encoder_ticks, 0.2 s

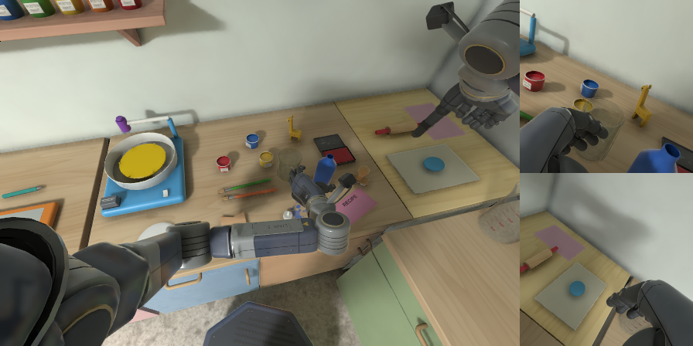R joints 47 98 -69 100 60 -112 100, 517 -264 367, 14 6 -99, 56 -83 3, 96, tips 15 -12 123, 21 106 124, 4 106 125, -13 107 122, -28 104 102. L joints -11 34 -66 79 -32 -93 154, 523 -69 118, 74 -36 -57, -44 -90 0, 88, tips 15 5 124, 21 -98 125, 4 -98 125, -12 -99 122, -28 -98 106. Torso joints 580. Camera 106 14 671, 58 12 -80, 20 -98 0
2580,3161,1266,3191,2726,771,3189,96,15,-12,123,21,106,124,4,106,125,-13,107,122,-28,104,102,1927,2433,1302,2951,1678,993,3799,88,15,5,124,21,-98,125,4,-98,125,-12,-99,122,-28,-98,106,580

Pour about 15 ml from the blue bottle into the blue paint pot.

2580,3160,1266,3190,2726,772,3188,83,15,-1,124,21,94,125,4,95,125,-13,95,122,-28,97,106,1897,2456,1321,2878,1693,1033,3826,77,15,-1,124,21,-92,125,4,-93,125,-12,-94,122,-28,-93,108,580
